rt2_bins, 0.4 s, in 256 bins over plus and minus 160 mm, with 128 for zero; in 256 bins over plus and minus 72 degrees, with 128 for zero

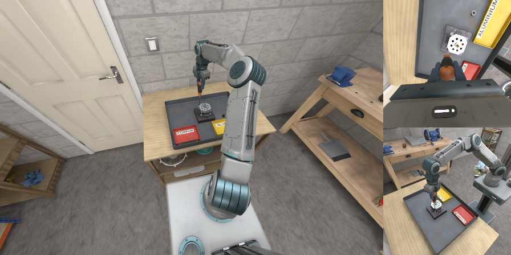R 691 -72 260, 0 0 -100, -92 -40 0, 31. Base. Camera -4 135 757, 60 -13 -79, -21 -98 0

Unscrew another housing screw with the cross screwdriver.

0 128 128 138 128 128 137 255 128 128 128
